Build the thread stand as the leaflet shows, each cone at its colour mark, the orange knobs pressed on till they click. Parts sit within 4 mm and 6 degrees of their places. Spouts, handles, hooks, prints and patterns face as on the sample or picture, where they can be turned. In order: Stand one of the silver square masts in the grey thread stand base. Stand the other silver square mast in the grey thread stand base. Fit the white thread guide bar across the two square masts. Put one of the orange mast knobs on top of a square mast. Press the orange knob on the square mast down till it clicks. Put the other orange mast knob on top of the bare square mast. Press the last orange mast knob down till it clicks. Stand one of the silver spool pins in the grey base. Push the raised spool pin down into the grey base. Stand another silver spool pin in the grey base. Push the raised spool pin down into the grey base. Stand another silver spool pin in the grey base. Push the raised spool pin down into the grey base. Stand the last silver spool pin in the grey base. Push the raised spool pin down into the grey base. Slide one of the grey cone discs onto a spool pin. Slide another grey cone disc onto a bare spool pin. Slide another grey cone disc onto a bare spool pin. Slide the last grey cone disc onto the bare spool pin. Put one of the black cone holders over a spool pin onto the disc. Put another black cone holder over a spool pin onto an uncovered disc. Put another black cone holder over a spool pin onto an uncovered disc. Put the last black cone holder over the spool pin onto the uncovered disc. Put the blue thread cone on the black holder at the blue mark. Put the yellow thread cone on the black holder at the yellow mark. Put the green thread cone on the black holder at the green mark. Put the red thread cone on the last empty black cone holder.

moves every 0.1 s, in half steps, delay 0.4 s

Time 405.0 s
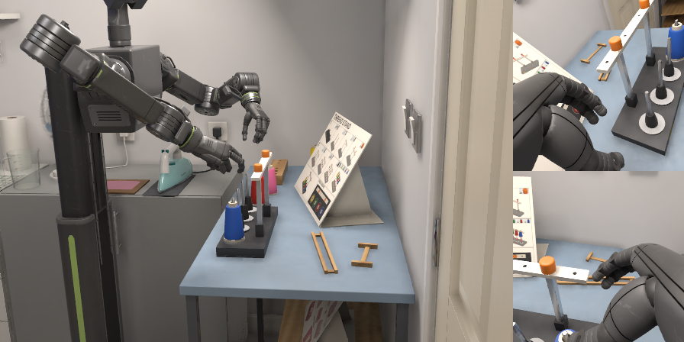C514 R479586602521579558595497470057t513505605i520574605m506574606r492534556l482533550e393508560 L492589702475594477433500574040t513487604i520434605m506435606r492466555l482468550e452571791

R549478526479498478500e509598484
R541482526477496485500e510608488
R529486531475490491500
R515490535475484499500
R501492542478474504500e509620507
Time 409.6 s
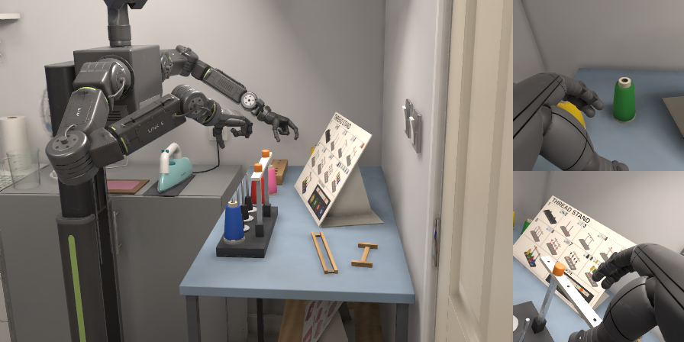C514 R483574627512588545586468541057t513505605i520574605m506574606r492534556l482533550e396569564 L528609799531580449412504453060t513497604i520425605m506424605r492466555l482468550e428538812

L555546578494470500500
L550540543496480501500
L539530517498488501500
L524518503
hold
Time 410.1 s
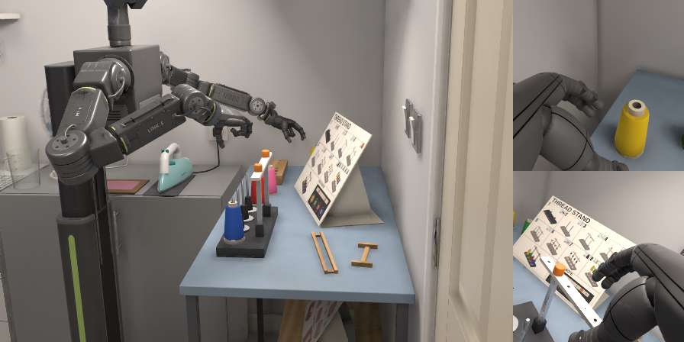C514 R482574627512588545586468541057t513505605i520574605m506574606r492534556l482533550e396569564 L537616820544577454427501432060t513497604i520425605m506424605r492466555l482468550e432560807

hold
hold
hold
hold
hold
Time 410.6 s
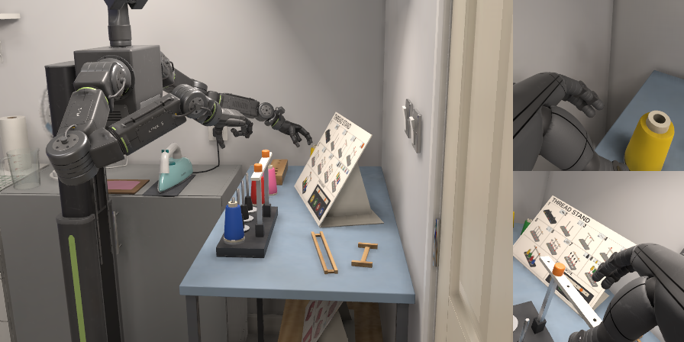C514 R483574627512588545586468541057t513505605i520574605m506574606r492534556l482533550e396569564 L543620823546576455430500428060t513497604i520425605m506424605r492466555l482468550e438566802

hold
L497496495
hold
hold
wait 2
L505502491
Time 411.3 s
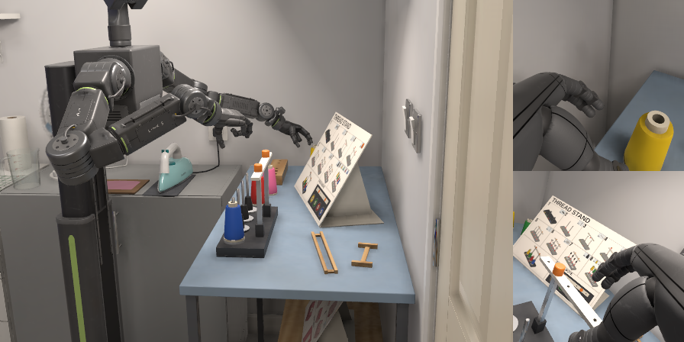C514 R483574627512588545586468541057t513505605i520574605m506574606r492534556l482533550e396569564 L543620822546577455431500428060t513497604i520425605m506424605r492466555l482468550e438566802

L511508482
L523516469
L533522462
L539524457500498500500
L536524458t500496500i500504500m500503500
L530520465t500494500i500506500m500505500
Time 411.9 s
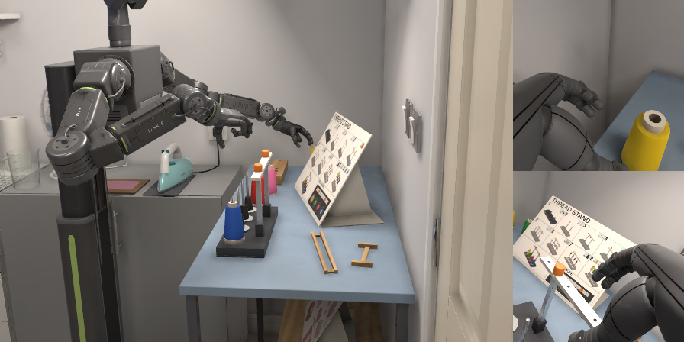C514 R483574627512588545586468541057t513505605i520574605m506574606r492534556l482533550e396569564 L544621821546576455430500428060t513497604i520425605m506424605r492466555l482468550e440567801

L524514471t500494500i500506500m500505500
L514508481t500495500i500506500m500505500
Lt500495500i500505500m500505500
Lt500495500i500505500m500505500
Lt500496500i500505500m500505500
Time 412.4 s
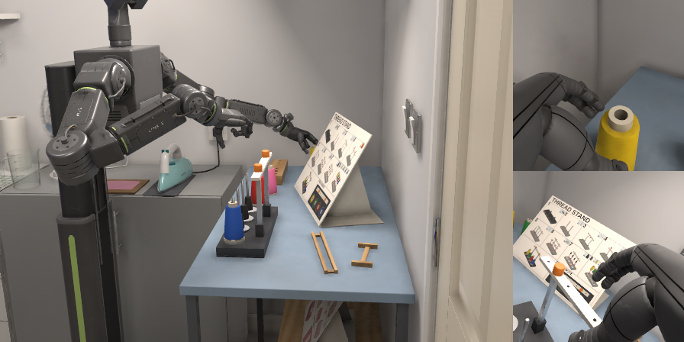C514 R483574627512588545586468541057t513505605i520574605m506574606r492534556l482533550e396569564 L552626812546576455431500428050t513492604i520430605m506428605r492466555l482468550e446572795

L498498499t500496500i500505500m500505500
Lt499500500i500502500m500501500
Lt500496500m500501500
Lt500491499i500502500m500503499r500500498l500499498
Lt501487498i499504499m500505498l501500498
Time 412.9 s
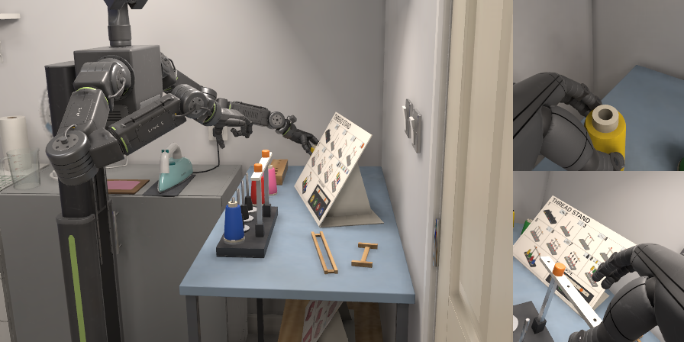C514 R483574627512588545586468541057t513505605i520574605m506574606r492534556l482533550e396569564 L553627811547577455431500428039t513487604i520436605m506435605r492466555l482468550e447572794

Li499505499m500506498r500500497l501500498
Lt501488498i499507499m500507498l501500498
Lr500500498l500500498
L498500501r500500498l500500498
Lr500500498l500500498
hold
Lr500500498l500499498
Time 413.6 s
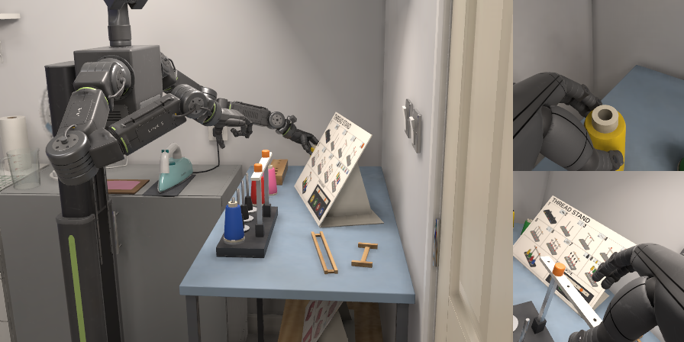C514 R483574627512588545586468541057t513505605i520574605m506574606r492534556l482533550e396569564 L553627811547577455431500428036t513485604i520437605m506436605r492466552l483467547e447572794

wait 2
L498488499r499499499l500499499
L496474499502502501500
L492448492
L486430477502506501500r500499499
L473420449500510500500
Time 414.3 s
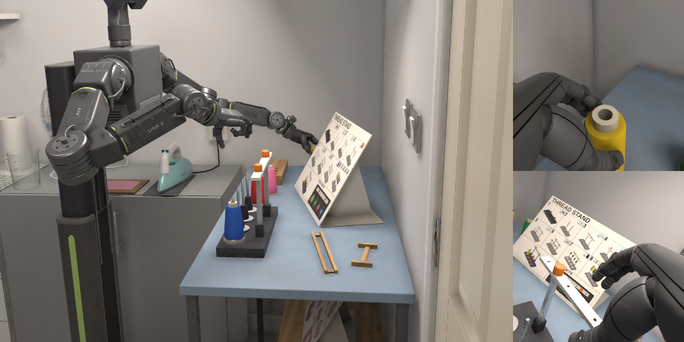C514 R483574627512588545586468541057t513505605i520574605m506574606r492534556l482533550e396569564 L553627811546577456431500428036t513485604i520438605m506436605r492466549l482466544e448572794

L460424418500514500500
L449436392500518500500
L442448378500522500500
L438458371500526500500
L437464368500528500500
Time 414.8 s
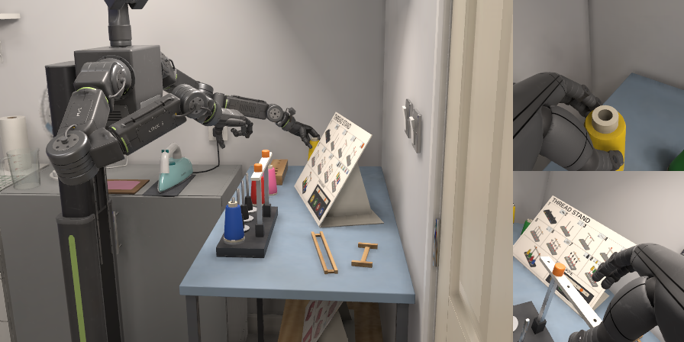C514 R483574627512588545586468541057t513505605i520574605m506574606r492534556l482533550e396569564 L551616807545577455429500430036t513485604i520438605m506436605r492465548l482465543e440565802

L435470368500530500500
L435472368498532499500
L433474367499534502500e489470511
L432474369499534502500e496476507
L432472369499536502500
